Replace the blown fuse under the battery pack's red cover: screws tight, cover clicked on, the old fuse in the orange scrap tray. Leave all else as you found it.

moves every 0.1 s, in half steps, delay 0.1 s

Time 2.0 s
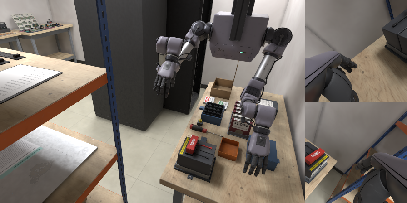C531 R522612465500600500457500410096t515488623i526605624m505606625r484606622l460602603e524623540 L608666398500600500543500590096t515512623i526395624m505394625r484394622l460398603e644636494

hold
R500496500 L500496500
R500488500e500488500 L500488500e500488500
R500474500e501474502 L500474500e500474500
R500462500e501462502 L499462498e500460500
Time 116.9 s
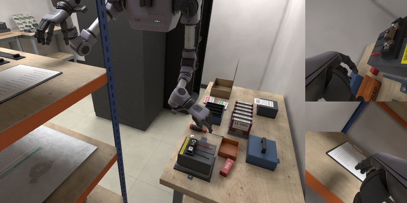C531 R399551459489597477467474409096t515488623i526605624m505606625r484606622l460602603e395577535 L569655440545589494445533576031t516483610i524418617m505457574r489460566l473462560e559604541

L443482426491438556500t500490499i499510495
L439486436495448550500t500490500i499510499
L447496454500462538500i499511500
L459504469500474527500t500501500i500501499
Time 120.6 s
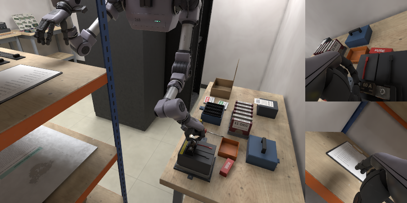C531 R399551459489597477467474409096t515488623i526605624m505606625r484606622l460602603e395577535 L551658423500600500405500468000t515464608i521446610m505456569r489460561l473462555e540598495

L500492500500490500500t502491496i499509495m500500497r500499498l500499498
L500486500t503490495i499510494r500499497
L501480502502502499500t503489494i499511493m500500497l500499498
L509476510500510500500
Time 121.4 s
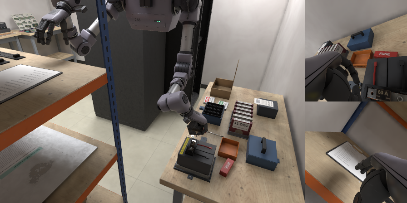C531 R399551459489597477467474409096t515488623i526605624m505606625r484606622l460602603e395577535 L556653429500600500402500482000t515464609i521447610m505455563r488457556l472460551e544601502

L565552584499578498500
L559562578500572500500
L554566569500566500500
L541566554500552500500
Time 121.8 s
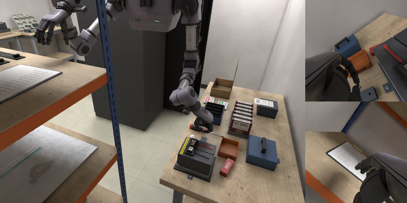C531 R399551459489597477467475409096t515488623i526605624m505606625r484606622l460602603e395577535 L569664446500600500406500535000t515464609i521447610m505455563r488457556l472460551e561605531

L532564540500538500500
L518556524498522501500
L510544511498510501500
L504526505499504503500
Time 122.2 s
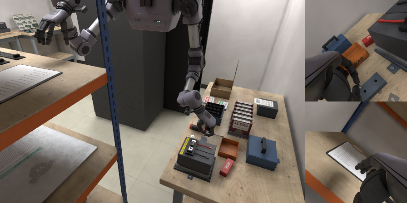C531 R399551459489597477467475409096t515488623i526605624m505606625r484606622l460602603e395577535 L574676453501600500418500557000t515464609i521447610m505455563r488457556l472460551e570602543

hold
L500500500500500500500
hold
Lt504488493i499510494
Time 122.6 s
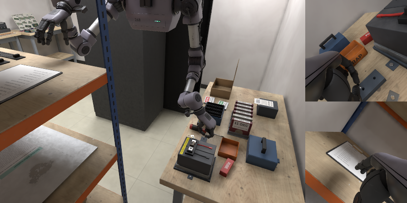C531 R399551459489597477467474409096t515488623i526605624m505606625r484606622l460602603e395577535 L574678453500600500419500558000t515464609i521447610m505455563r488457556l472460551e571602543

hold
hold
L500504500
L498506501
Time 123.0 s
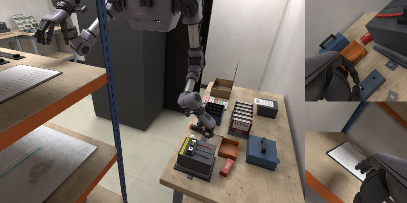C531 R399551459489597477467474409096t515488623i526605624m505606625r484606622l460602603e395577535 L574678453500600500419500558000t515464609i521447610m505455563r488457556l472460551e571602543

L498506501
L498506501
L500506500
L500506500
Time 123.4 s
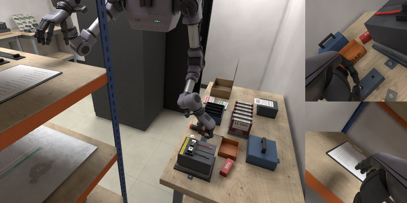C531 R399551459489597477467474409096t515488623i526605624m505606625r484606622l460602603e395577535 L574680454500600500419500558000t515464609i521447610m505455563r488457556l472460551e570602543

L499506498
L500506500
L500504500
hold
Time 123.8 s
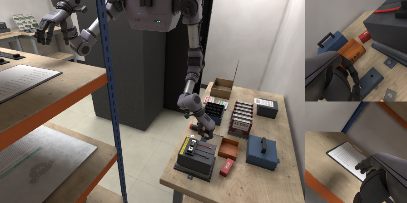C531 R399551459489597477467474409096t515488623i526605624m505606625r484606622l460602603e395577535 L574681453500600500419500558000t515464609i521447610m505455563r488457556l472460551e570602543

hold
L500504500
L500508500
L502508499
L502506499
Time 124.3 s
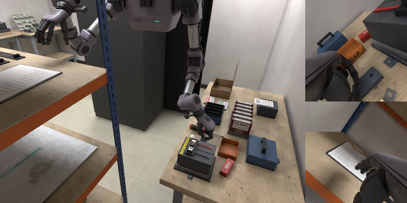C531 R399551459489597477467474409096t515488623i526605624m505606625r484606622l460602603e395577535 L574682454500600500419500558000t515464609i521447610m505455563r488457556l472460551e569603542

L502504499
hold
hold
hold
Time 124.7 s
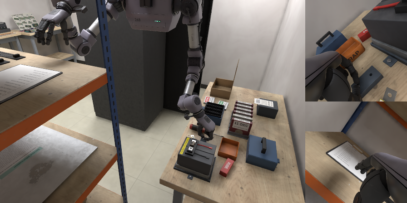C531 R399551459489597477467474409096t515488623i526605624m505606625r484606622l460602603e395577535 L574683453500600500419500558000t515464609i521447610m505455563r488457556l472460551e569603542

Lt502494497i500505497
Lt501500500i500501500
Lt500501500i500499500
hold
Lt499502500i500498500
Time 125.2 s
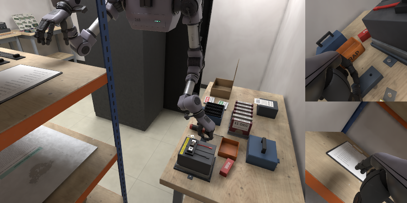C531 R399551459489597477467474409096t515488623i526605624m505606625r484606622l460602603e395577535 L574683453500600500419500558000t515464609i521446610m505455563r488457556l472460551e569603542

Lt500503500i501495500m500501504r500501503l500501503
Lt500506500i501492500m500500506r500501505l500501504
Lt501504500m500500506r500501506l500501504
Lt500502500m500500506r500501506l500501505
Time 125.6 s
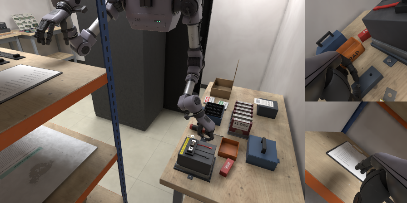C531 R399551459489597477467474409096t515488623i526605624m505606625r484606622l460602603e395577535 L574683453500600500419500558006t515468609i522440610m505456568r488458559l473461554e569603542

Lm500501505r500501505
L500498500i500500499m500501504r500501504l500501503
L500494500l500501502
L500488500
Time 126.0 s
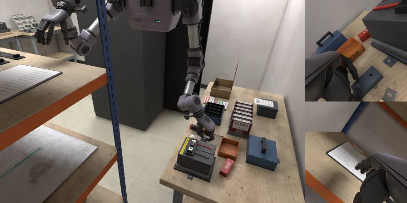C531 R399551459489597477467474409096t515488623i526605624m505606625r484606622l460602603e395577535 L574683453500600500419500558007t515470609i522438610m505457573r489460565l473462558e569603542

L500478500
L496468493
L490456482500496500500
L480446462499492498500
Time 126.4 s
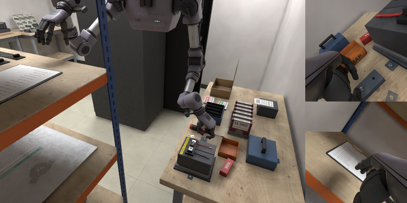C531 R399551459489597477467474409096t515488623i526605624m505606625r484606622l460602603e395577535 L574677453500600500418500558007t515469609i522438609m505457574r489460566l473463559e570602543

L468436439499490498500
L456432424499488498500
L453432419500486500500
L448436418500484500500
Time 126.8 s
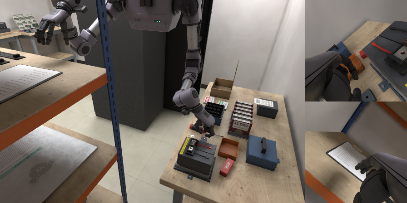C531 R399551459489597477467474409096t515488623i526605624m505606625r484606622l460602603e395577535 L567664440501600499414501551007t515469609i522438609m505457574r489460566l473463559e565604535

L446438417500484500500
L445442419500486500500
L440446418500486500500
L442462424502488499500
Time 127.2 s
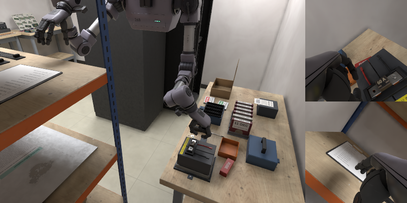C531 R399551459489597477467474409096t515488623i526605624m505606625r484606622l460602603e395577535 L556652423501600499409501542007t515469609i522438609m505457574r489460566l473463559e553605516

L448486435503490501500
L463514455501492502500
L480532477
L491532492
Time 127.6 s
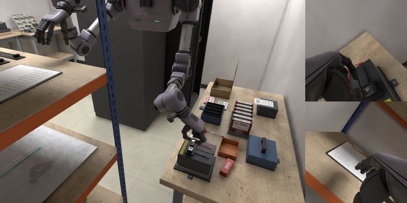C531 R399551459489597477467474409096t515488623i526605624m505606625r484606622l460602603e395577535 L546650411500600500406500535007t515469609i522438609m505457574r489460566l473463559e541600501

hold
L500504500
hold
hold
hold
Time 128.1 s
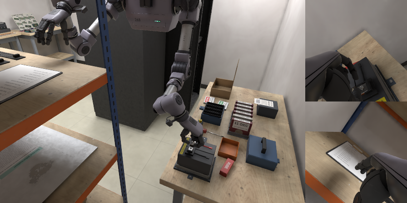C531 R399551459489597477467474409096t515488623i526605624m505606625r484606622l460602603e395577535 L546654411500600500406500535007t515469609i522438609m505457574r489460566l473463559e540600499

L502506499500522500500
L501512497500542500500
L503520501500536500500
L500522500500518500500
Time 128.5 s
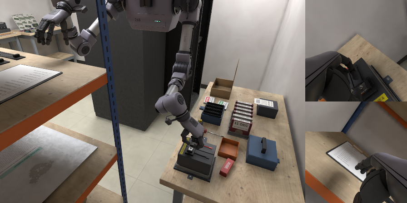C531 R399551459489597477467475409096t515488623i526605624m505606625r484606622l460602603e395577535 L546655411500600500414500552007t515469609i522438609m505457574r489460566l473463559e542601502

L500516500500508500500
hold
hold
hold
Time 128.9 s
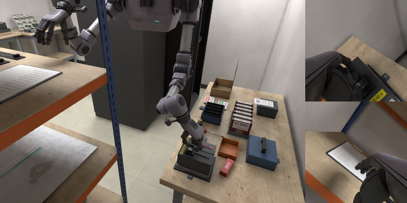C531 R399551459489597477467474409096t515488623i526605624m505606625r484606622l460602603e395577535 L546658411500600500417500556007t515469609i522438609m505457574r489460566l473463559e543602504

Lt500498499i500501500
Lt500495499i499505500
hold
Li499505500
Lt500498500i499505500
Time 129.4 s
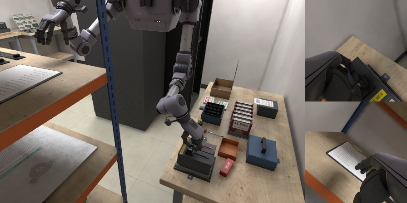C531 R399551459489597477467474409096t515488623i526605624m505606625r484606622l460602603e395577535 L546658411500600500417500556001t515465608i522442609m505457574r489460566l473463559e543602504

Lt500498500i499505500
Lt500497500i499505500
Lt500497500i500501500
Lt501498499i500502498
L498502501t501495497i499506496m500500498r500500498l500500498
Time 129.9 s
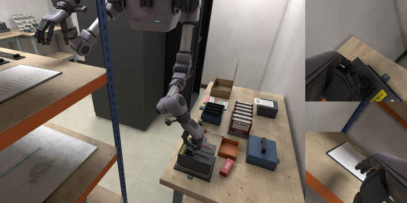C531 R399551459489597477467474409096t515488623i526605624m505606625r484606622l460602603e395577535 L546658411500600500417500556000t515464609i521446610m505457574r489460566l473463559e543602504

Lt502491495i499509494m500500497r500500497
Li499510494m500500497l500500497
L498500501500492500500t502490495m500500497r500500497
L498502501500450500500m500500497r500500497l500500498
L496502501500404500500i499511494m500500497l500500498
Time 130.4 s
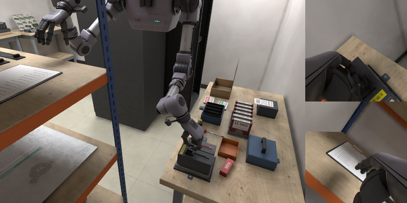C531 R399551459489597477467474409096t515488623i526605624m505606625r484606622l460602603e395577535 L546658411500600500416500554000t515464608i521446610m505457570r489460563l473463557e543601504

L496502501500380500500m500500497r500500497l500500498
L496502501500384500500
L498500501501418497500i499510494m500500497r500499497l500499498
L498498501502462499500
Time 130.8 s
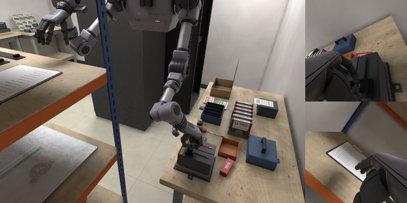C531 R399551459489597477467474409096t515488623i526605624m505606625r484606622l460602603e395577535 L545658411500600500402500483000t514464608i521447610m505457567r489460559l473463554e534592485

L498496501500486500500
L500492500500492500500m500499498r500499499l500499498
L500486500
L500476500
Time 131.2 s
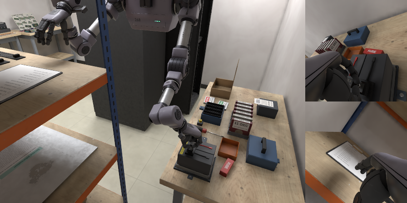C531 R399551459489597477467474409096t515488623i526605624m505606625r484606622l460602603e395577535 L545657411500600500407500464000t514464609i521447610m505456564r488459557l473461553e533588480

L504466505500504500500m500499499r500499499l500499499
L507456510500510500500
L519460525500520500500
L530468541500534500500
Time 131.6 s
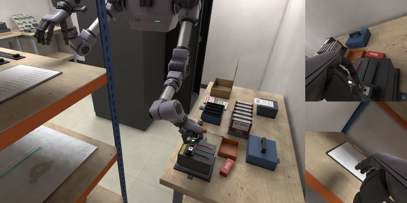C531 R399551459489597477467474409096t515488623i526605624m505606625r484606622l460602603e395577535 L546651412500600500406500467000t514464609i521447610m505455563r488457556l472460551e535591483

L546496563502550499500
L556518576502562499500
L564544587502568499500
L563562585500568500500
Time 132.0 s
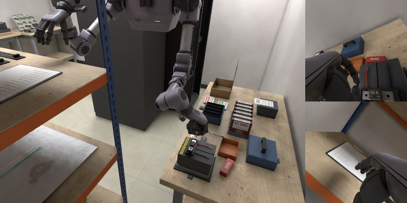C531 R399551459489597477467475409096t515488623i526605624m505606625r484606622l460602603e395577535 L554648423500600500400500499000t514464609i521447610m505455563r488457556l472460551e545601503

L559578580500566500500
L552586571497558499500
L539586555498544501500
L527580538500532500500
